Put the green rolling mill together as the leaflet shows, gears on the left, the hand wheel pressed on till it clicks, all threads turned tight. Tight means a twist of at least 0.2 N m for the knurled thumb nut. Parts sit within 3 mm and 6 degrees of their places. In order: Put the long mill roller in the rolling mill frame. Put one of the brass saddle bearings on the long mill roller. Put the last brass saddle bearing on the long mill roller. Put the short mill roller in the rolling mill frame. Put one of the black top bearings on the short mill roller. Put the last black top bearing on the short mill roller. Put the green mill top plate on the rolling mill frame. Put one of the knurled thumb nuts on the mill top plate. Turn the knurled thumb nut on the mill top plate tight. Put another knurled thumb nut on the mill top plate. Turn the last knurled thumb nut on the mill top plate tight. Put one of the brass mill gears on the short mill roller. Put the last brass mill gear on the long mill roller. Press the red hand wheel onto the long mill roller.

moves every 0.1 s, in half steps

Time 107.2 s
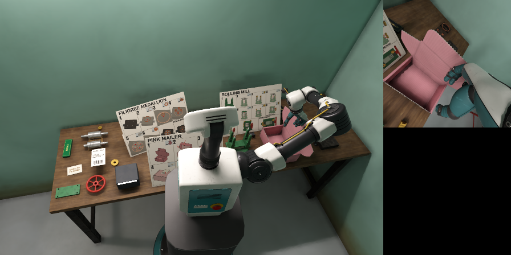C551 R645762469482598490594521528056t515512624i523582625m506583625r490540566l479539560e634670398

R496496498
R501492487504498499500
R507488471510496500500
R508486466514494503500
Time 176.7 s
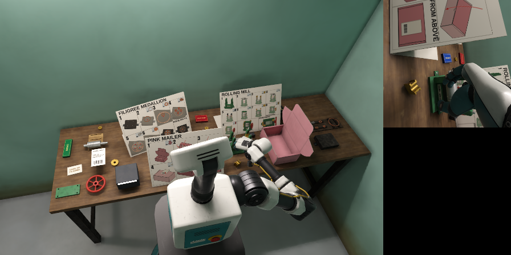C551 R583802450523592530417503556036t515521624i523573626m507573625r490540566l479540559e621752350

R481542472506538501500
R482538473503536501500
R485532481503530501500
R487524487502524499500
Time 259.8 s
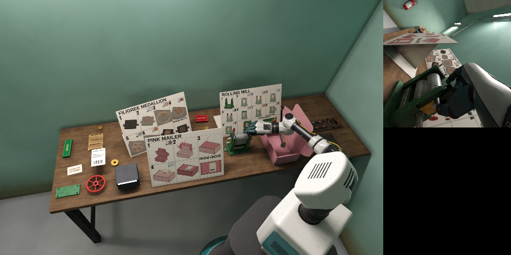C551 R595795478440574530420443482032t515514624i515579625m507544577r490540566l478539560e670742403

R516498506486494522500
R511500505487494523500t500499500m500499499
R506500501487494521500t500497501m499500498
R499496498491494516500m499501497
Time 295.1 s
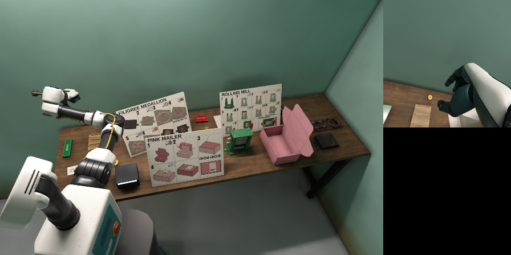C551 R340754487497600507508494599021t515521624i515572625m506543574r490540566l479539559e415729431

B528507526
B523505521
B519504517
B514504513
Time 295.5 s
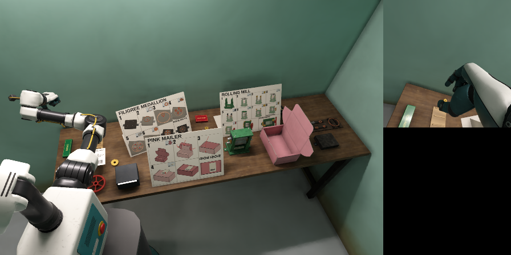C551 R318754480497600506501494600021t515521624i515572625m506543574r490540566l479539559e396729429

B509503509
B505501505
hold
hold
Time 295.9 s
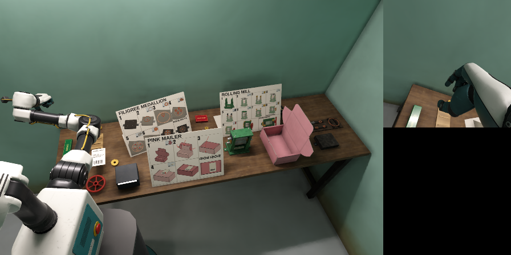C551 R313754478497600507499493600021t515521624i515572625m506543574r490540566l479539559e391729428

hold
hold
hold
R516524509502512503500
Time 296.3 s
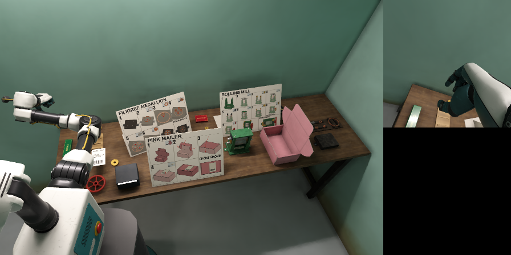C551 R313754478496600506500494600021t515521624i515572625m506543574r490540566l479539559e391729428

R533554524503522505500
R551582536506532508500
R557588538507536510500
R563592540508538512500
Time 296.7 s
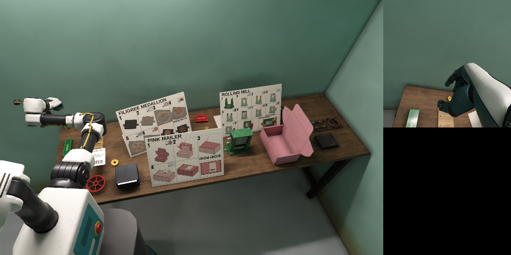C551 R321768485493599510518491598021t515521624i515572625m506543574r490540566l479539559e398726430

R566592537507536514500
R570590535508534516500
R574588534507534517500
R577584532507534517500
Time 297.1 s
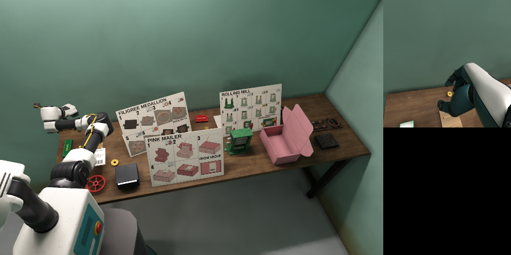C551 R333786493486598517542490590021t515521624i515572625m506543574r490540566l479539559e404727430

R583584530506534520500
R587582528507532522500
R587578528507530522500
R584572525506528520500
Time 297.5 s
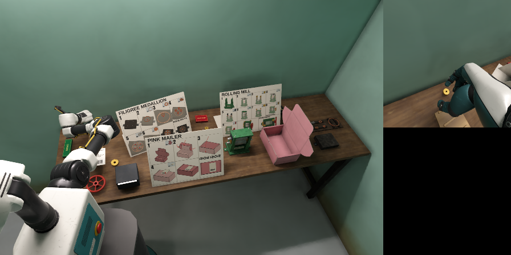C551 R349802500478594525561493579021t515521624i515572625m506543574r490540566l479539559e410730428

R579566521505526521500
R566552516504522517500
R552538509503516512500
R528520503503510508500
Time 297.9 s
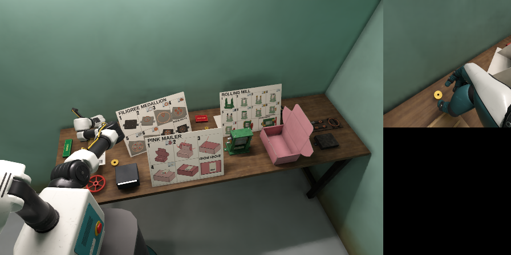C551 R362814504471591531573499569021t515521624i515572625m506543574r490540566l479539559e415736425

hold
hold
hold
hold
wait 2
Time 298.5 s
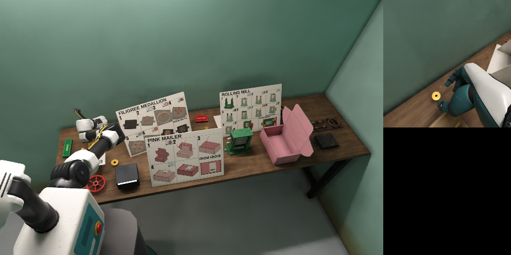C551 R363815504470590532574500567021t515521624i515572625m506543574r490540566l479539559e415737425

R499494498
R498492497
hold
hold
hold
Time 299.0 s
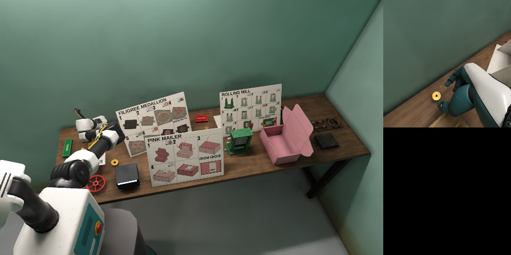C551 R363815504470590532574500567021t515521624i515572625m506543574r490540566l479539559e415736425

R497514507
R492536513
R489552512
R487548509502498499500
